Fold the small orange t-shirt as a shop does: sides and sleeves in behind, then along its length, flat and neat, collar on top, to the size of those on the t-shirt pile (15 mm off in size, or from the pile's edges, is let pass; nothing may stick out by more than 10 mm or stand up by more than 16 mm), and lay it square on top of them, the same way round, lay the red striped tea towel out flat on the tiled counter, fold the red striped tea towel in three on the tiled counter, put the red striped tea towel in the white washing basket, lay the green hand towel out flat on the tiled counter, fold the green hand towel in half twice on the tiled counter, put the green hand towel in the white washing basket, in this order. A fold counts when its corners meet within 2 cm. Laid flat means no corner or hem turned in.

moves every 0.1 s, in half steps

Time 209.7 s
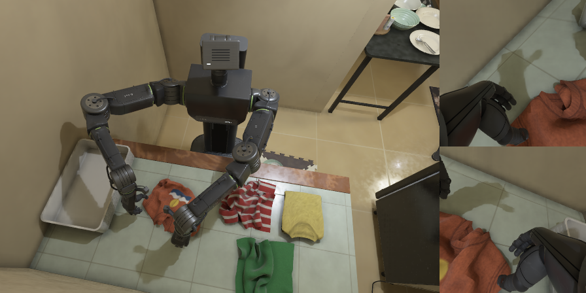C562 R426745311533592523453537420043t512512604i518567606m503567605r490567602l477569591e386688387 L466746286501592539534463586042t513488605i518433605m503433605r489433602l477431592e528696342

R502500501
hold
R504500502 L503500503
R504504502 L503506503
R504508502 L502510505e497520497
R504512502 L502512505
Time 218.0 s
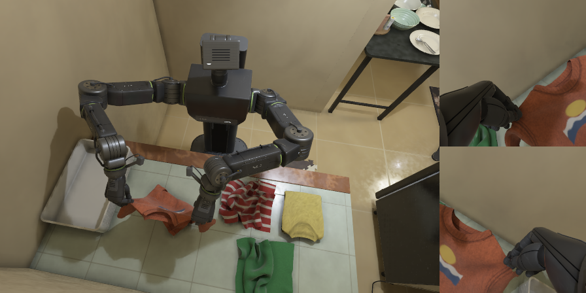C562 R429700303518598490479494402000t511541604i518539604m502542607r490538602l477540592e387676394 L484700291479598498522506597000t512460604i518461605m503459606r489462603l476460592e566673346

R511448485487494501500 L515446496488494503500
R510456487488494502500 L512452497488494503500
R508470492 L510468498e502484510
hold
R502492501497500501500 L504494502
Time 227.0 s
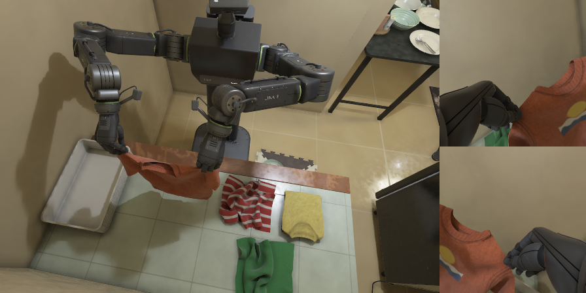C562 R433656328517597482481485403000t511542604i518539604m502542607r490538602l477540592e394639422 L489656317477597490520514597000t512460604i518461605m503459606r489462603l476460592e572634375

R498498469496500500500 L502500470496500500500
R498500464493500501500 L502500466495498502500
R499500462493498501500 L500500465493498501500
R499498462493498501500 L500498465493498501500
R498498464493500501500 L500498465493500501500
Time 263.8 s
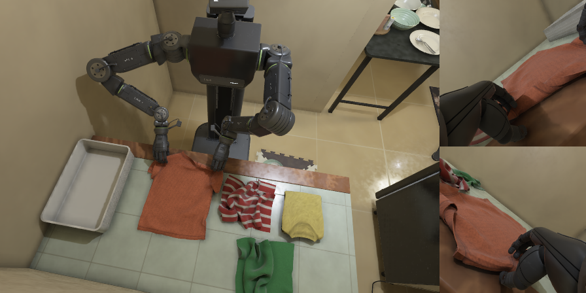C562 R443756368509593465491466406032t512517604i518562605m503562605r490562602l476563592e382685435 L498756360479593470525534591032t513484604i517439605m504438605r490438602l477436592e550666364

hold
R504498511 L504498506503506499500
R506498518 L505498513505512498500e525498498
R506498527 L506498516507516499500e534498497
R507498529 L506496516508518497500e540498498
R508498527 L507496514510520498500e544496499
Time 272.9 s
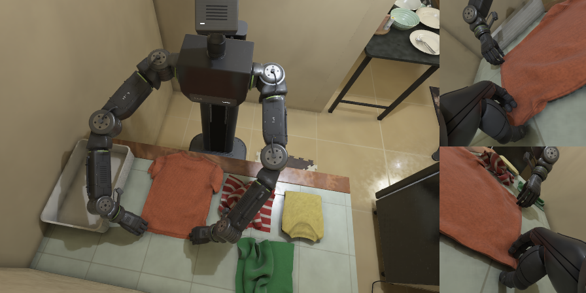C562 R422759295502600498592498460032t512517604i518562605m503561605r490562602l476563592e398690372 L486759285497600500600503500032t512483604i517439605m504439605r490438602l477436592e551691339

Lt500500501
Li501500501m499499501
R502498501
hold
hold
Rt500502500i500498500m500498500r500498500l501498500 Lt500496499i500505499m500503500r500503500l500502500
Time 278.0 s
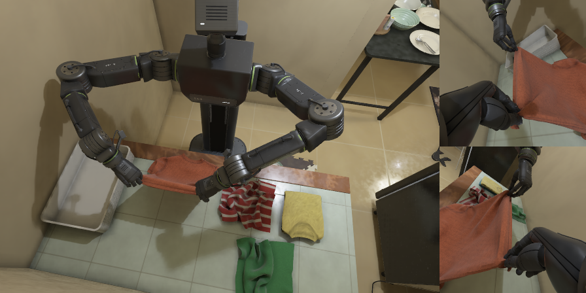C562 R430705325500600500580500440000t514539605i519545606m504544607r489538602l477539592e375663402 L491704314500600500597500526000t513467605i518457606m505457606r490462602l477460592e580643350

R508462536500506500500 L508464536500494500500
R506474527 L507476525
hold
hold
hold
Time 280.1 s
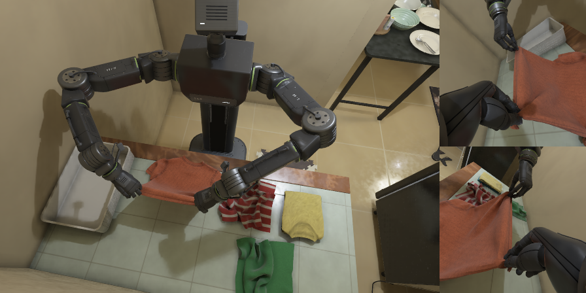C562 R429712317500600501581500442000t514539605i519545606m504544607r489538602l477539592e378665395 L490712306501600501596499527000t513467605i518457606m505457606r490462602l477460592e575650345

R493554456498494499500 L495556456e473548477
R492556457 L495558456498500504500e472548479
R494558458497496497500 L495558456
R494560458 L494560458497502503500
R493560460496496498500 L493560460496502505500
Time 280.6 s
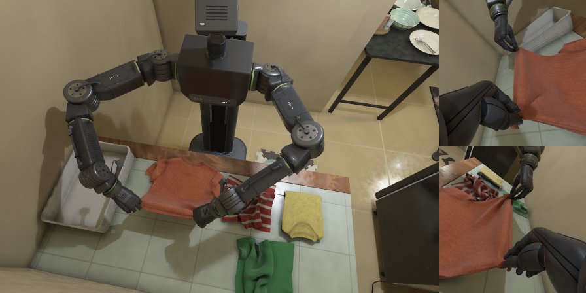C562 R427724307502600500584499445000t514539605i519545606m504544607r489538602l477539592e382671386 L488724296499600501596501527000t513467605i518457606m505457606r490462602l477460592e569661341

R493562460496496498500 L495562461
R492562462496496498500e531534463 L495562461498500506500
R494562463497498497500 L497562462
R495560465495498496500 L495560465498500506500
R494558467495496496500 L496560468498500506500
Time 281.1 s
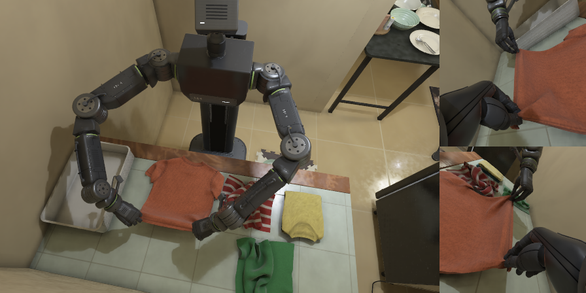C562 R425738298504600499585496447000t514539605i519544606m504544607r489538602l477539592e388679379 L487738287496600500596504526000t513467605i518457606m505457606r490462602l477460592e564674338

R495556472495496496500 L496556470497500507500
R495554472494496493500 L497554472496500509500
R495552476494496493500 L498552475496500509500
R496548479494496493500 L499550476496500509500
R497544481494498493500 L500544480497500507500
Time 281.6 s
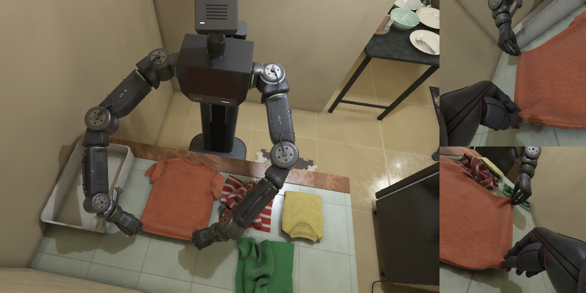C562 R424750291509600496586490450000t514539605i519544606m504544607r489538602l477539592e396689373 L485750280490600498596510525000t513467605i518457606m505457606r490462602l477460592e557687339

R496540483496498494500 L501540483497500507500
R498526490 L499526491
hold
hold
R503498503 L503498503
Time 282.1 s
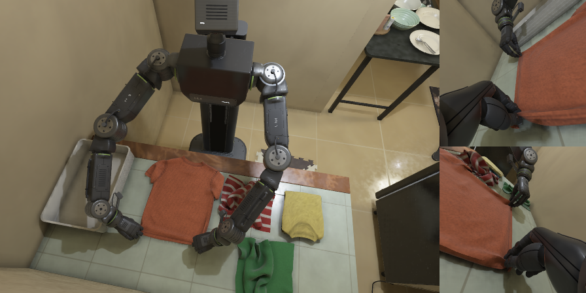C562 R424756288512599494587486452000t514539605i519544606m504544607r489538602l477539592e402694370 L485756277486599497596514525000t513467605i518456606m505457606r490462602l477460592e553693340

hold
hold
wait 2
L500496504
R502496505
hold
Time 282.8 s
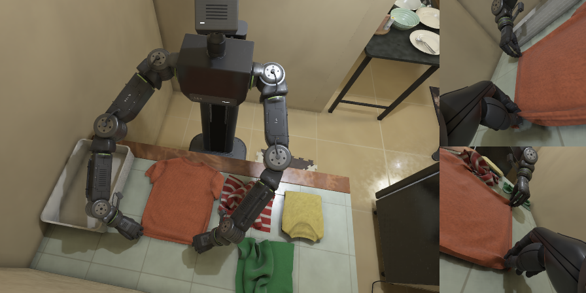C562 R424756288512599494587486452000t514539605i519544606m504544607r489538602l477539592e402694370 L485756277487599497596514525000t513467605i518457606m505457606r490462602l477460592e554693340

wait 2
Lt507457471
Lt504468482i498517492m499506496r499494501l499496500
Lt501493496i499497500m499493499r499488501l498485501
Lt500512499i500485499m499485500r499482501l499480500
Lt501517500i500483499m500486500r500483500l501485500
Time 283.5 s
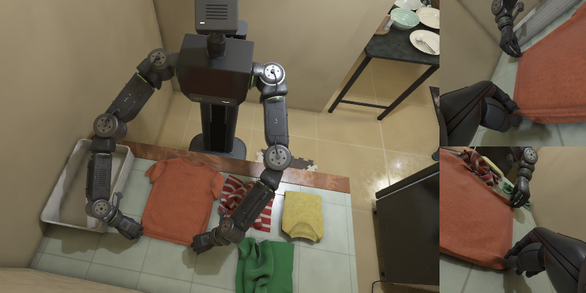C562 R424756288512599494587486452000t514539605i519544606m504544607r489538602l477539592e401693370 L485756277487599497596514525004t512467604i518451606m503450605r489450603l475447593e554693340

Lt500519500i500485498m500488500r501490499
Lt500508500i500494500m500495500r501495499l502495499
Li500500501l501497499
Lt500499500i500502500
hold
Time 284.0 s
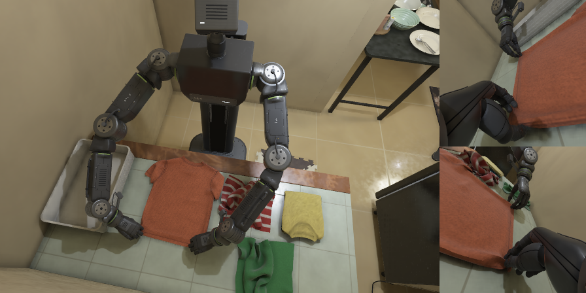C562 R424756288512599494587486452000t514539605i519544606m504544607r489538602l477539592e401693370 L485756277487599497596514525030t513482604i518440605m503439605r489439602l477437592e554693340

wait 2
L507496503
L513496501
L517496501
L519498502
L518496503
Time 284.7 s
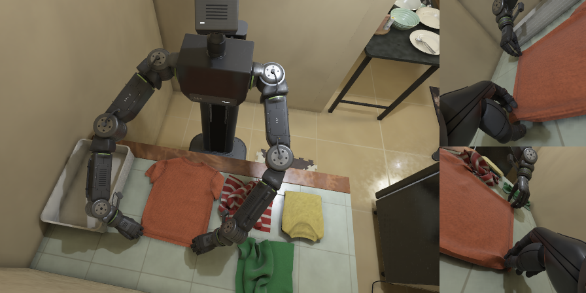C562 R424756288512599494587486452000t514539605i519544606m504544607r489538602l477539592e401693370 L487756277487599497596514525030t513482604i518440605m503439605r489439602l477437592e555693340

L518496503
L515494504e510494498
L514494504
L513490506
L510484507501500498500
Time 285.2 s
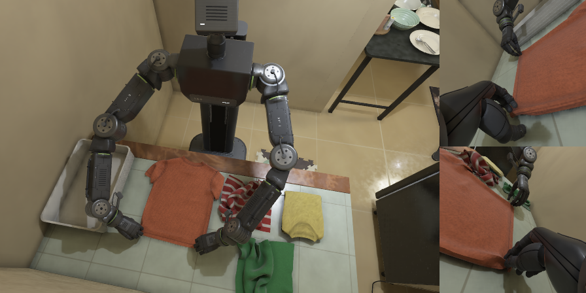C562 R424756288512599494587486452000t514539605i519544606m504544607r489538602l477539592e401694371 L490755277487599497596514525030t513482604i518440605m503439605r489439602l477437592e559691340

L509472508500500496500
L507462509500500496500
L509454510
L508448512502500496500
L508446512502500496500
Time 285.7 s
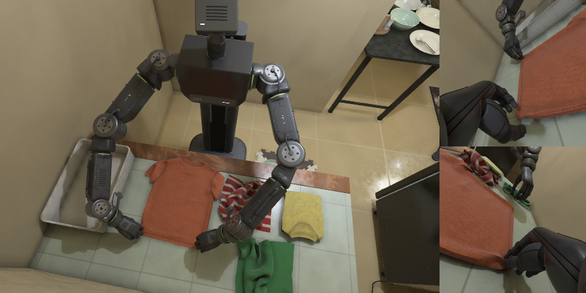C562 R424756288512599494587486452000t514539605i519544606m504544607r489538602l477539592e401694371 L492747278490599497596511525030t513482604i518440605m503439605r489439602l477437592e563685339

L506450516502500494500e511460496
L502456520e512458498
L494460528502500496500e511458500
L480464541502500496500e510460502
L466466555e504460500
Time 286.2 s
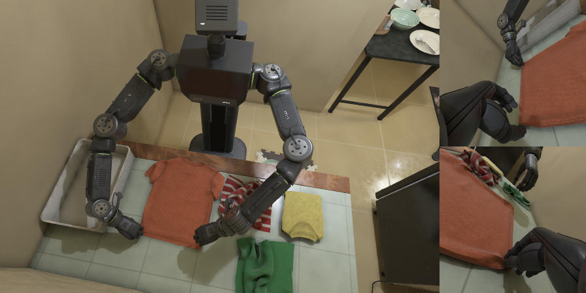C562 R424756288512599494587486452000t514539605i519544606m504544607r489538602l477539592e401694371 L490738284493600498596508525030t513482604i518440605m503439605r489439602l477437592e567676339

L449468569502500496500e492454499
L437466582502502496500e477442497
L424468591e466436498
L417470597502502496500
L412474599
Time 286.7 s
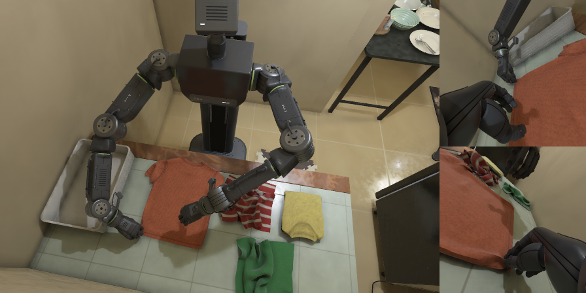C562 R424756288512599494587486452000t514539605i519544606m504544607r489538602l477539592e401694371 L477732299495600498597506525030t513482604i518440605m503439605r489439602l477437592e562663339

L412478599502502496500
L413482596
L418488591502502496500e425464507
L423492584e435488505
L428496578e445508501
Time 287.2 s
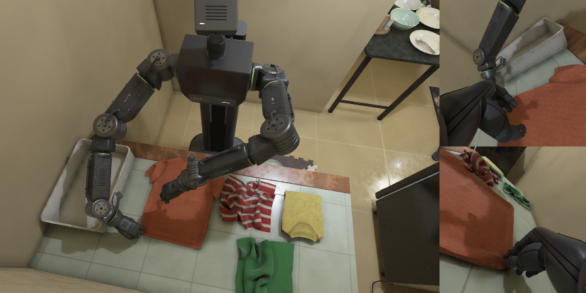C562 R424756288512599494587486452000t514539605i519544606m504544607r489538602l477539592e401694370 L457729320498600499597502524030t513482604i518440605m503439605r489439602l477437592e547651340

L430502572e451522498
L430506572e450538496
L428510571e444542498
L426510571e440536503
L428512567e439544504
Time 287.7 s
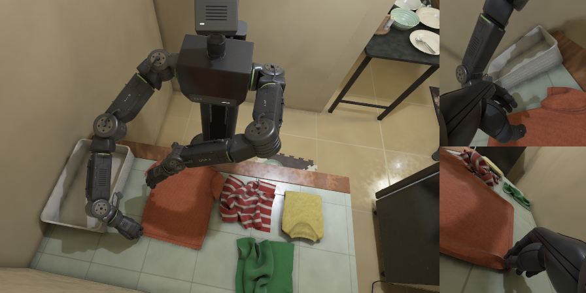C562 R424756288512599494587486452000t514539605i519544606m504544607r489538602l477539592e401694370 L441731335498600499597502524030t513482604i518440605m503439605r489439602l477437592e535657341

L431516564e444556504
L435518559e453572504
L441518555e456580505
L449520548e462574508
L457520540e462566512
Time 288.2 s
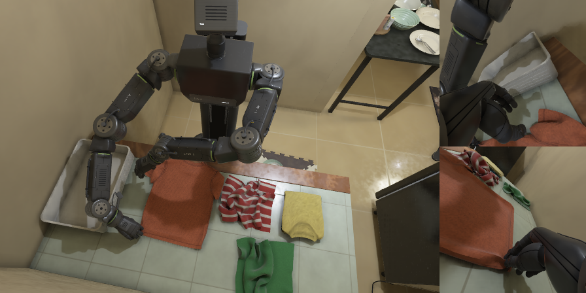C562 R424756288512599494587486452000t514539605i519544606m504544607r489538602l477539592e401694370 L428735346498600499597502524030t513482604i518440605m503439605r489439602l477437592e525670342

L466520533e471554512
Re507496494 L475520528e476546511
L482520521e483544510
L489520515e488536508
L493522510e492540508
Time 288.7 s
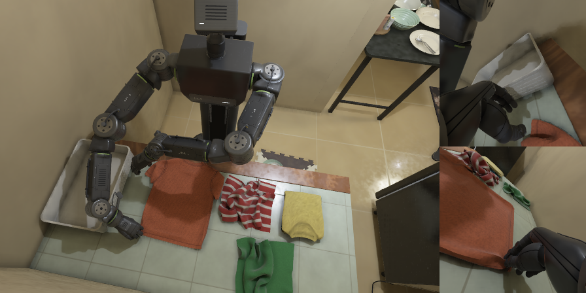C562 R424756288512599494587486452000t514539605i519544606m504544607r489538602l477539592e401693370 L423739350498600499597502524030t513482604i518440605m503439605r489439602l477437592e520680344

L496524509e492538508
L496526509e494538508
L497528507e494536508
L497526507e496538509
L499526506e496538509
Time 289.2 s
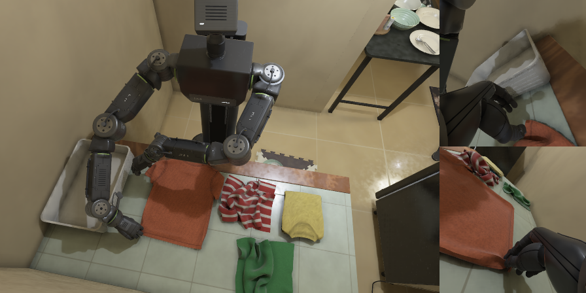C562 R424756288512599494587486452000t514539605i519544606m504544607r489538602l477539592e401693370 L422745352498600499597503524030t513482604i518440605m503439605r489439602l477437592e519687345

L500526504e501536509
L501524503e501534509
hold
hold
L503502503
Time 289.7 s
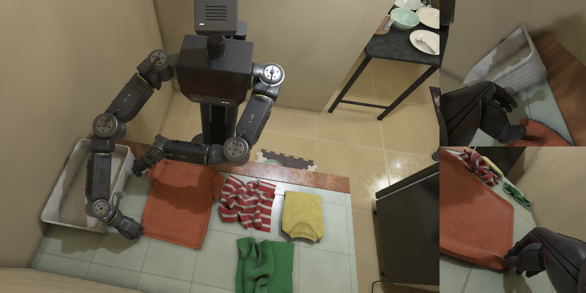C562 R424756288512599494587486452000t514539605i519544606m504544607r489538602l477539592e401693370 L421749352497600499597503524030t513482604i518440605m503439605r489439602l477437592e519693347

Rm501485491
hold
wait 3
L504502502
L504508502e502518505
L504512502e503526508
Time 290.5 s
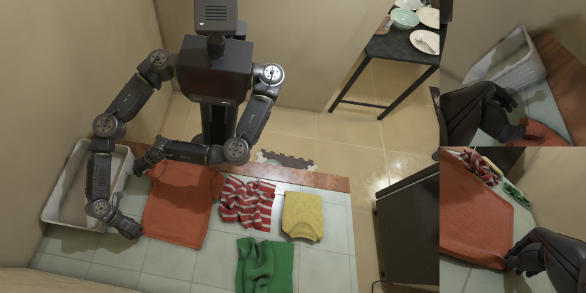C562 R424756288512599494587486452000t513539605i519544606m503544607r489538602l477539592e401693370 L422750352498600499597503524030t513482604i518440605m503439605r489439602l477437592e519694347

L504512502e503528508
L504512502e503526508
L504514502e503524508
L504514502e502524510
L506514502e502524510
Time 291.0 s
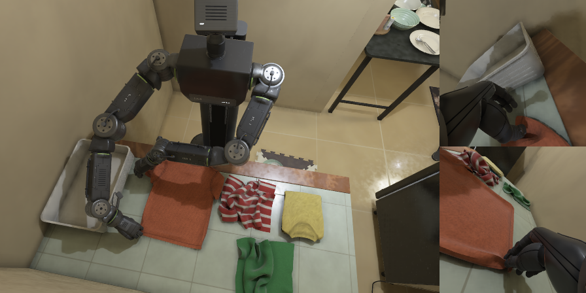C562 R424756288512599494587486452000t513539605i519544606m503544607r489538602l477539592e401693370 L422753352498600499597503524030t513482604i518440605m503439605r489439602l477437592e520700349

L506512502e502524510
L504514502e502524510
L504514502e502524510
L504514502e502524510
L504512502e502522510
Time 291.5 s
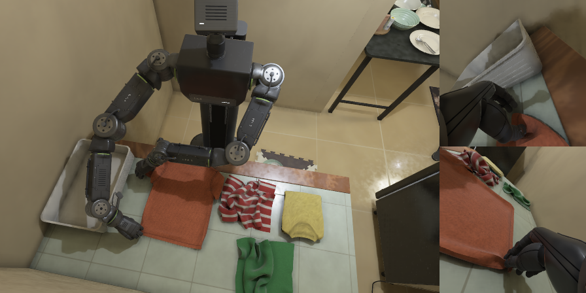C562 R424756288512599494587486452000t513539605i519544606m503544607r489538602l477539592e401693370 L422756352497600499597503524030t513482604i518440605m503439605r489439602l477437592e521705351

L506514502e502520510
L506512502e501516507
L506512502
L504508502
hold
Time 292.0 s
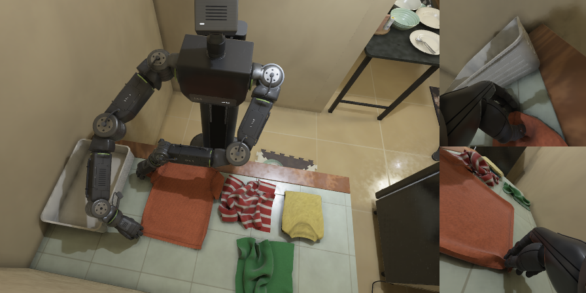C562 R424756288512599494587486452000t513539605i519544606m503544607r489538602l477539592e401693370 L423759352497600499597503524029t513482604i518440605m503439605r489439602l477437592e521708352

L502498501t500500501
hold
Lt500501501
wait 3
Lt500494500i500504501m500505500r500505500l500505500
L506502502
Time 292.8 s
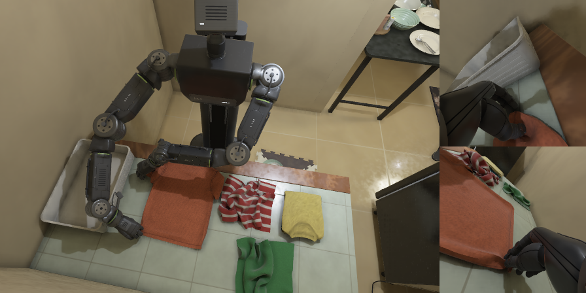C562 R424756288512599494587486452000t513539605i519544606m503544607r489538602l477539592e401693370 L423758352498600499597502524025t513480605i518441606m503442605r489442602l477440592e521708352

L507502503t500494500i500505500m500505500r500505500l500505500
L507502503t500495500i500507500m500505500r500505500l500505500
L507502503t500495500i500506500m500505500r500505500l500505500
L507502503t500495500i500506500m500505500r500505500l500505500
L509502504t500494500i500507500m500505500r500505500l500505500
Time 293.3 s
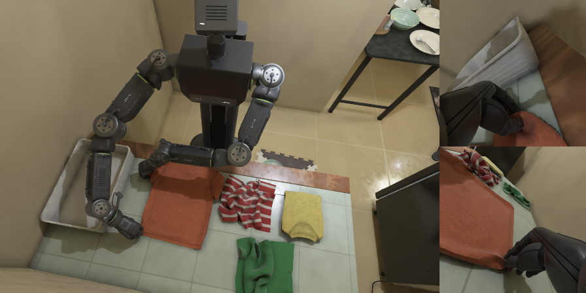C562 R424756288512599494587486452000t513539605i519544606m503544607r489538602l477539592e401693370 L424758352498600499597503524010t513472605i518450606m503449605r489450602l477448592e522708352

L509502504t500494500i500507500m500505500r500505500l500505500
L509502504t500494500i500507500m500506500r500505500l500505500
L509502504t500493499i500507498m500506499r500505500l500505500
Lt500493500i500507498m500506500r500505500l500505500
L506504501t500495500i500504499m500506500r500505500l500505500
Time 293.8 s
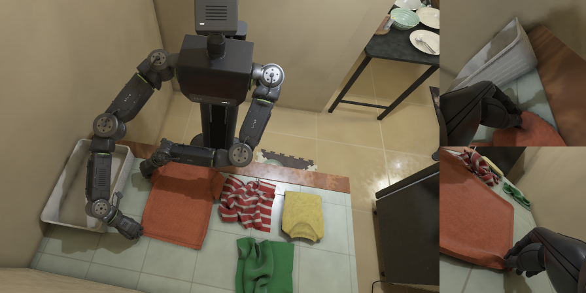C562 R424756288512599494587486452000t513539605i519544606m503544607r489538602l477539592e401693370 L425758353497600499597503524000t512467606i518456606m503456607r489457602l476456592e524708351

Lt500497499m500507499r500505500l501505500
L504504502t502479493i498513495m501507496
L504502502t505463482i496521489m502511493
Lt508451469i495528484m502514491l500501500
hold
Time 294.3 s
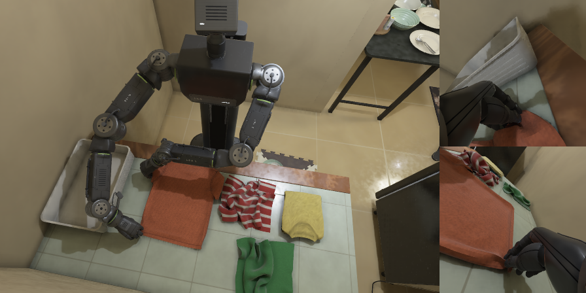C562 R424756288512599494587486452000t513539605i519544606m503544607r489538602l477539592e401693370 L426758353498600499597503524000t513463605i520455606m502459605r489462602l477460592e524708351

Lt507455470
hold
hold
R504496502 L504488506
R504494502501500503500 L505474509
R506490502502500505500 L508460512
